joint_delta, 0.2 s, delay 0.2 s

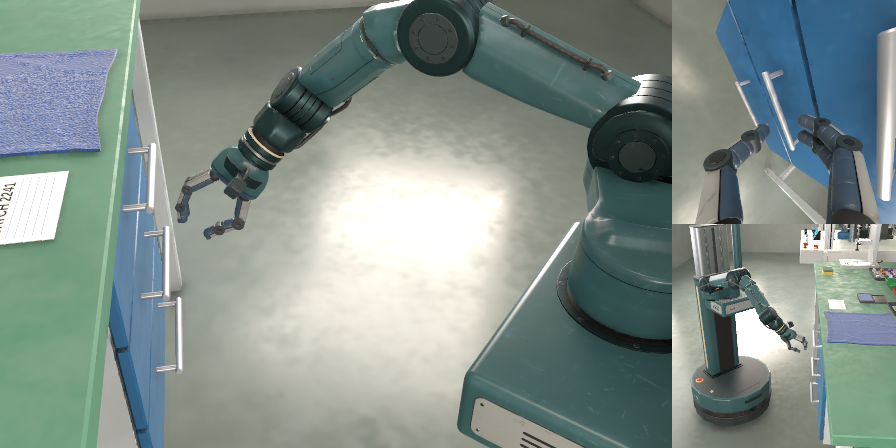R joints 69 -75 64 70 68 30 -81, 623 32 162, 44 51 -74, 69 33 64, 28, tips 0 -22 122, 10 20 123, -10 20 123. Torso joints 500. Camera 7 592 751, 46 -67 -59, -82 -57 0

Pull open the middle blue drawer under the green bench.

R374622611381413476458501t500500500i500500500m500500500
